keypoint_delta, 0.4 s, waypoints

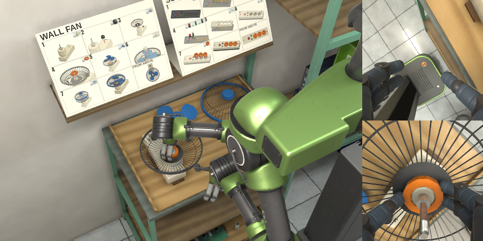R -55 1342 972, -1 100 0, -32 -1 -95, 45, tips 0 -32 145, 12 30 146, -12 31 146. L 87 1357 805, -20 98 -7, 17 10 98, 51, tips 0 35 145, 12 -34 147, -12 -34 147. Base. Camera 2354, -1 77 64, 100 1 0

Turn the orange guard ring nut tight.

R498501500494499509510500492t500496501i500503500m500503500 L500501500499499496500500504t500500501i500500500m500500500 B500501500
